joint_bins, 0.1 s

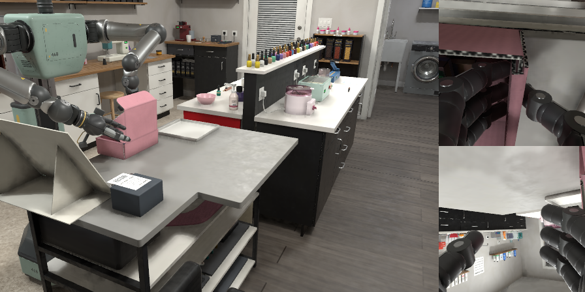R joints 86 64 -113 94 -10 23 -20, 632 -229 139, 43 73 -52, -86 51 0, 55, tips 0 -37 145, 23 36 146, 0 36 147, -23 35 147. L joints 92 20 -113 107 -67 -14 84, 479 64 41, 15 0 -99, 2 100 0, 3, tips 0 12 144, 23 -9 146, 0 -9 146, -23 -9 146. Torso joints 745. Base. Camera 1508 -1204 588, -41 84 -36, 90 44 1

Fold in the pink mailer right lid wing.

127 136 129 142 129 116 130 113 128 128 128 128 128 128 128 128 128 128 128 128 128 128 128 128 128 128 128 0 128 128 128 128 128 128 128 128 128 128 128 128 128 128 128 128
